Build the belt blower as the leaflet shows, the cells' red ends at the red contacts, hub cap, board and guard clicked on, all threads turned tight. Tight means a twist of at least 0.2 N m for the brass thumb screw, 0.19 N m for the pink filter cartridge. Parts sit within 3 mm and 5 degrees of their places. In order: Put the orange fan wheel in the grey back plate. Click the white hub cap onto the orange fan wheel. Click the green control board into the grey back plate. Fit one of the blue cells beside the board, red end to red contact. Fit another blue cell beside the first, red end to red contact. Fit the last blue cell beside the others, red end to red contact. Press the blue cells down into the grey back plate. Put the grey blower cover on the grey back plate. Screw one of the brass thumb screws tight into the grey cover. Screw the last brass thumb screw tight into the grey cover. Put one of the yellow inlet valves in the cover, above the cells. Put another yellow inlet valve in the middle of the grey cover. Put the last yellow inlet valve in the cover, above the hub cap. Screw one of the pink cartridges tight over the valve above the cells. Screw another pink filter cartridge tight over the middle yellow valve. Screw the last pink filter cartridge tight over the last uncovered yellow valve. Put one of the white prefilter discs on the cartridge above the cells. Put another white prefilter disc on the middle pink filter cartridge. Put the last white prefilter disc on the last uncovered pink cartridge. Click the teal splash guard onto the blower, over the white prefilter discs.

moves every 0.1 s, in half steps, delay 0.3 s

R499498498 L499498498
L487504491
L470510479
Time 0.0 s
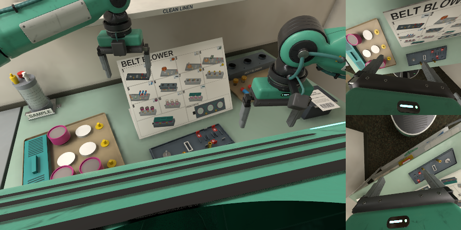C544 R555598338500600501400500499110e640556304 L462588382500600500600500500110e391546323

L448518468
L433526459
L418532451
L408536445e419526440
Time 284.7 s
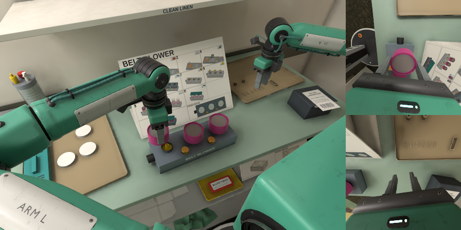C544 R583627418500600500582500557034e673586401 L484625354499600500470500595067e420563287

L501500497499500498500
L499498498
L499496498500500500500
hold
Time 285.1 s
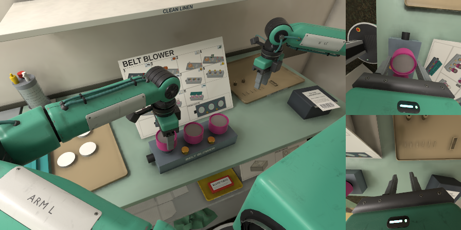C544 R583627418500600500582500557034e673586401 L489630354500600500464500593067e421566291

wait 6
L499500498
hold
hold
hold
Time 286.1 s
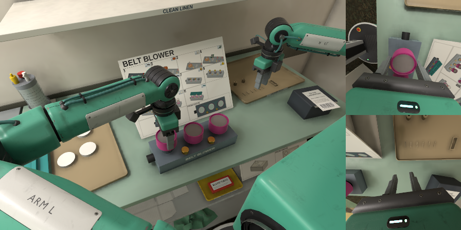C544 R583627418500600500582500557034e673586401 L489630354500600500464500593067e421566291

L498500496
L498504496
L499508498
L501510497
L501510497
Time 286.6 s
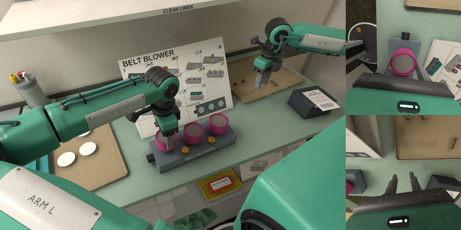C544 R583627418500600500582500557034e673586401 L488631354500600500464500593067e421566291

L501510497
L499508498
hold
hold
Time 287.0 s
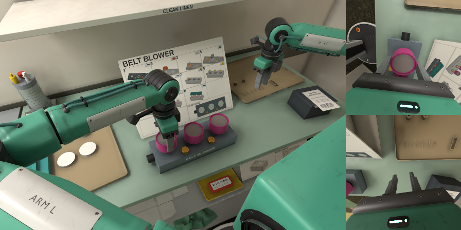C544 R583627418500600500582500557034e673586401 L488633354500600500464500593067e421567291

L498502496500548500500
L498502496500598500500e501506502
L499502498500620500500
L499502498500624500500
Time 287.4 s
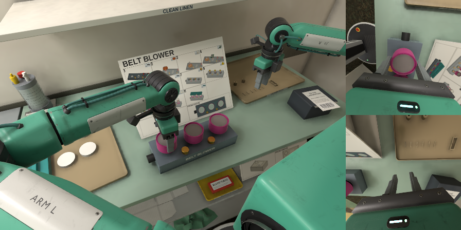C544 R583627418500600500582500557034e673586401 L488634354500600500467500594067e421568291

L499504498500622500500e502508504
L498502496500624500500
L498504496500622500500
L498504496498622501500e498506501
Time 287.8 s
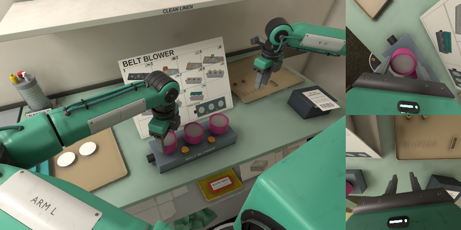C544 R583627418500600500582500557034e673586401 L488634354500600500550500587067e421569291

L498504496498622501500
L498504496498622501500
L498502496498624501500e502504504
L498502496498624501500
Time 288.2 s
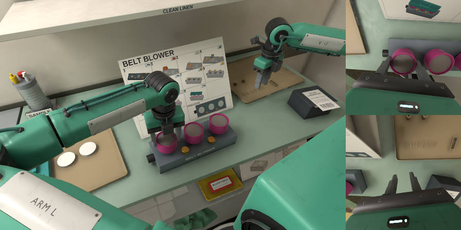C544 R584626418500600500582500557034e673586401 L488634354500600500596500528067e421570291

L498502496498624501500
L498502496498622501500e503506505
L498502496500624500500
L498502496500622500500
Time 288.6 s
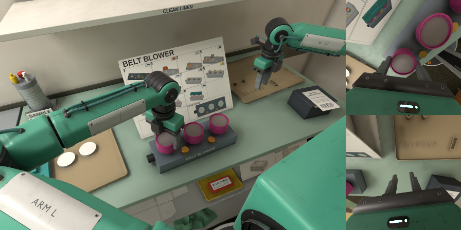C544 R584627418500600500582500557034e673587401 L489634354500600500582500443067e421571291

L498502496500624500500e501506502
L498504496500624500500
L499502498498622501500
L499502498498624501500e499504503
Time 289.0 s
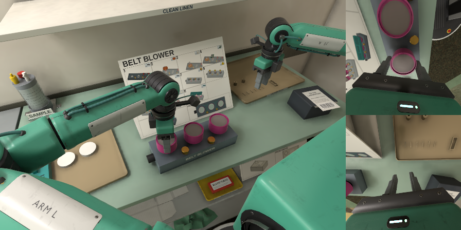C544 R584627418500600500582500557034e673587401 L489634354500600500509500400067e420573291

L498502496500624500500
L498502496498624501500
L498502496498622501500e502504504
L498502496500624500500
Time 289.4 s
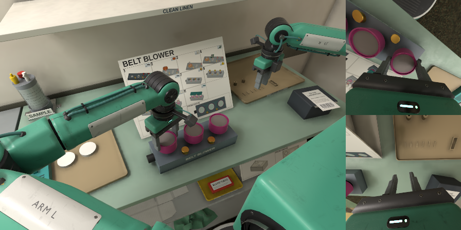C544 R583626418500600500582500557034e673586401 L488634354500600500421500438067e420573291

L499502498501624502500e501502502
L499502498501616502500
L499502498501574502500
L499502498501530502500
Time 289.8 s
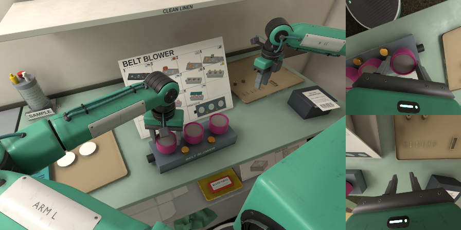C544 R584627418500600500582500557034e673587401 L488634354500600500402500522067e420574291

hold
hold
L499498498500500500500
hold
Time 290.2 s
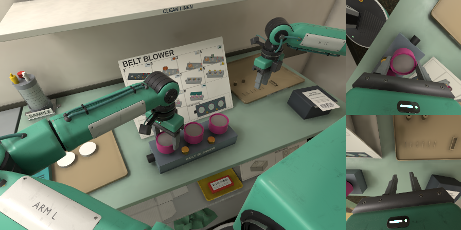C544 R583626418500600500582500557034e673587401 L488634354500600500421500561067e420575291

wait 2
L499500498501454502510
L499502498501408502500
L499502498500388500500e501498502
L501498497500386500500
L500496496500384500500
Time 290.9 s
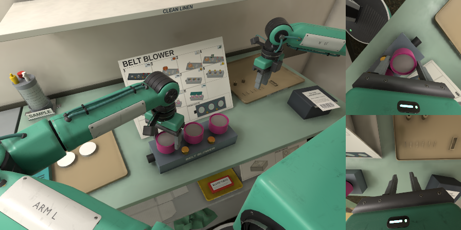C544 R583626418500600500582500557034e673587401 L488634354500600500414500552073e420575291

L501498497501386502500e502496504
L499498498501384502500
L499496498502384499500
L501498497502384499500e499494498
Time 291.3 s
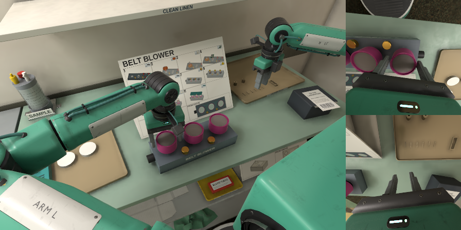C544 R583627418500600500582500557034e673586401 L488634354500600500404500473077e420574291

L501500497500384500500
L501498497500384500500
L499498498500386500500e500496500
L499498498500384500500
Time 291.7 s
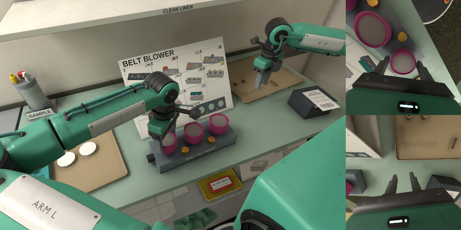C544 R583626418500600500582500557034e673586401 L488634354500600500466500406077e420573291

L499498498500386500500
L501500497500386500500e501496502
L501500497501384502500
L501498497501386502500
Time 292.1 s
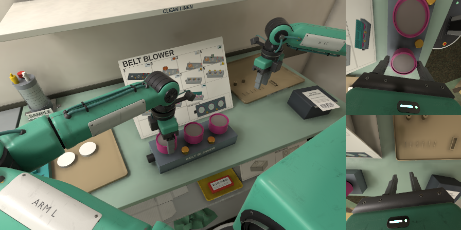C544 R583627418500600500582500557034e673587401 L488634354500600500546500411077e421572291

L499498498502386499500e498496496
L498498496502386499500
L498498496500384500500
L501498497500384500500e501496502
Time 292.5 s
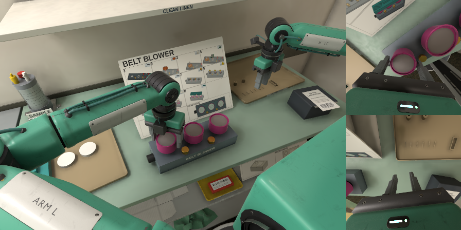C544 R583627418500600500582500557034e673586401 L488634354499600500597500474077e421571292

L501500497502386499500
L501500497502386499500
L499498498500386500500e500492500
L499498498500384500500
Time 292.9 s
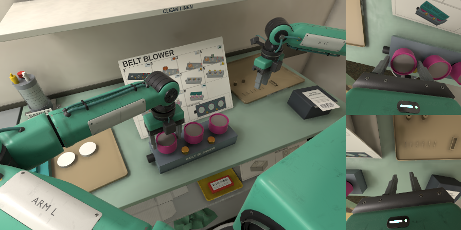C544 R583627418500600500582500557034e673587401 L488634354500600500583500555077e421570291

L501498497501386502500
L501500497501386502500
L499498498502394499500e503492501
L499498498502430499500
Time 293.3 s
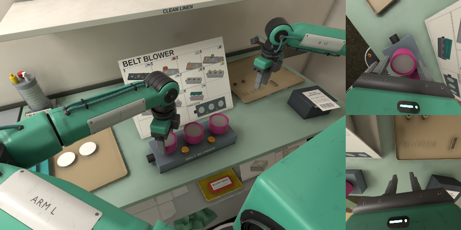C544 R583627418500600500582500557034e673587401 L488634354500600500515500599077e421569291

hold
hold
L499498498500500500500
L499498498500508500486
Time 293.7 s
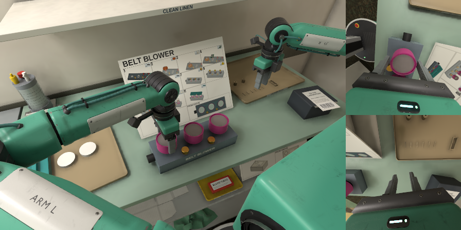C544 R583627418500600500582500557034e673587401 L488634354500600500456500590077e421567291

L501498497500546500500
L501500497500588500500
L501500497500612500500e502508504
L501500497500616500500
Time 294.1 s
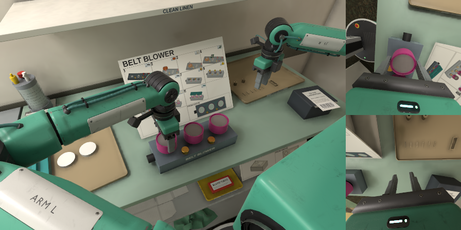C544 R583627418500600500582500557034e673587401 L488634354500600500460500592066e421567291

L501500497500616500496
L500500496498614501500e498506501
L500500496498614501500
L500500496498616501500
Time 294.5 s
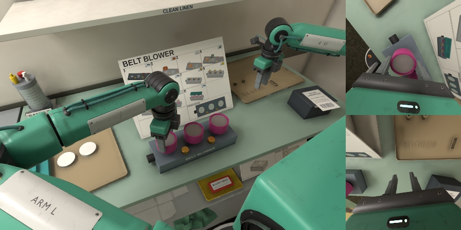C544 R583627418500600500582500557034e673587401 L488634354500600500528500596066e421569291

L500500496498616501500e502502504
L500500496498614501500
L498500496498616501500
L498500496498614501500
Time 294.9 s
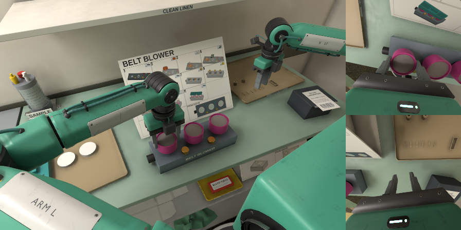C544 R583627418500600500582500557034e673586401 L488634354500600501594500535066e421571291

L498500496498614501500e503502505
L498500496498614501500
L498500496500614500500
L498500496500616500500e501506502
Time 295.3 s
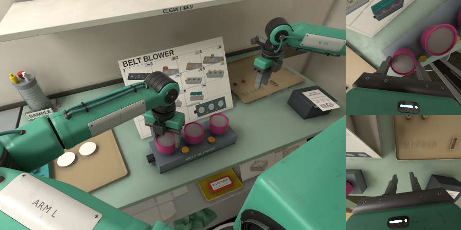C544 R584627418500600500582500557034e673587401 L489634354500600500593500463066e420572291

L496500497500616500500
L497500499500616500500
L497500499500614500500e501502502
L499500498500614500500
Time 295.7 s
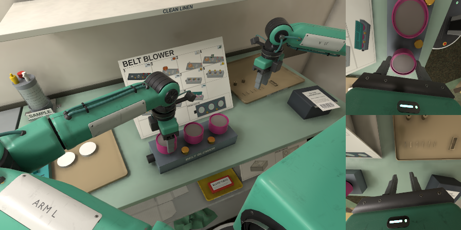C544 R584627418500600500582500557034e673587401 L489634354500600500536500407066e420573291

L499500498500614500500
L499500498500616500500e501502502
L499500498500614500500
L499500498500614500500
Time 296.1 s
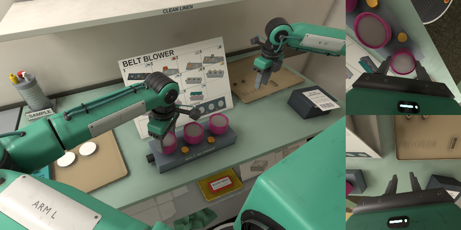C544 R583627418500600500582500557034e673586401 L488634353500600500446500416066e420573291

L499500498500614500500
L500500500500616500500e502502504
L500500500500614500500
L502500499500608500500
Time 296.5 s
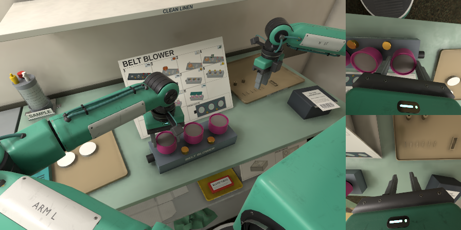C544 R583627418500600500582500557034e673587401 L488635353500600500401500484066e420574291

L501500497501568502500
L501500497501528502500
hold
hold
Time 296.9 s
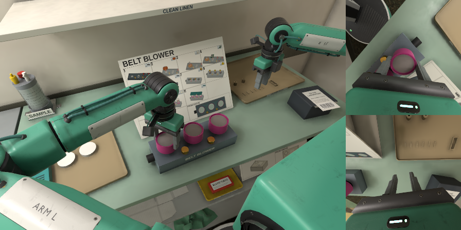C544 R583626418500600500582500557034e673587401 L488635354500600500418500558066e420575291

L502500499500454500511e502494504
L502500499500406500500
L501498497501386502500
L500498496501386502500e500494500
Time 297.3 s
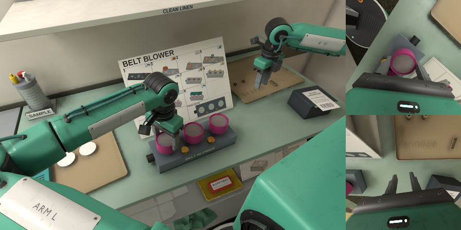C544 R583626418500600500582500557034e673587401 L488635354500600500420500559067e420575291

L499498498501386502500
L499498498500386500500
L499498498502386499500
L499500498500384500500e501498502
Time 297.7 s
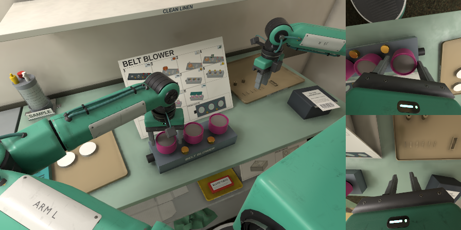C544 R583627418500600500582500557034e673587401 L488635353500600500402500483077e420574291

L501500497501384502500
L501498497501384502500e501490502
L501498497500384500500
L499498498502386499500
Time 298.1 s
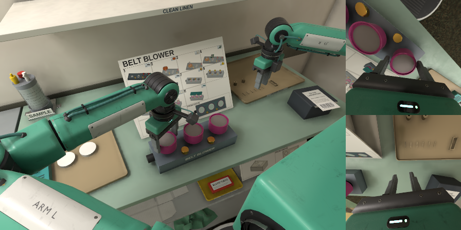C544 R583626418500600500582500557034e673587401 L488635354500600500446500416077e420574291

L499500498502384499500
L499500498500384500500e501494502
L501498497500384500500
L501498497500384500500
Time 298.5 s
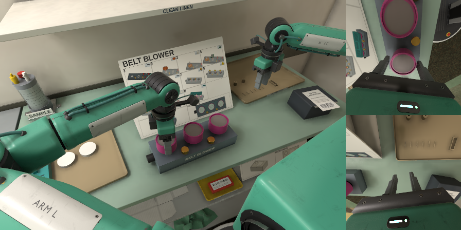C544 R583627418500600500582500557034e673587401 L488635354500600500526500404077e420573291

L501498497500386500500e501496502
L499498498500384500500
L499498498502384499500
L501500497502386499500e499498498
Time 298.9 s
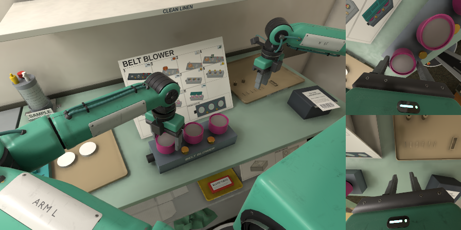C544 R583627418500600500582500557034e673587401 L488635354500600500589500455077e421572291

L501498497500386500500
L499498498500386500500
L499500498500386500500e500494500
L498500496500384500500
